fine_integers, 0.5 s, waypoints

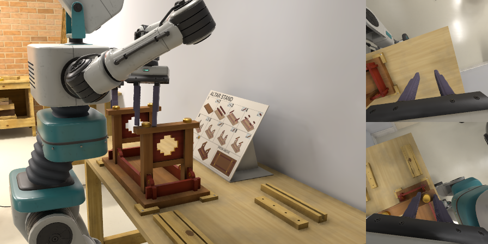R 223 -192 247, -14 -22 -97, -85 52 0, 41. L 311 419 159, 0 1 -100, 17 98 1, 49. Base. Camera -170 -1189 494, 45 86 -22, 89 -46 1
22295,-19163,24725,14193,-25379,1847,4068,31074,41949,15856,-2738,-31280,-98,4918,0,0,0

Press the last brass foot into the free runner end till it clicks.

24692,-23570,28061,14045,-25992,1574,4076,31085,41947,15883,-2710,-31268,-98,4917,-5,2,0
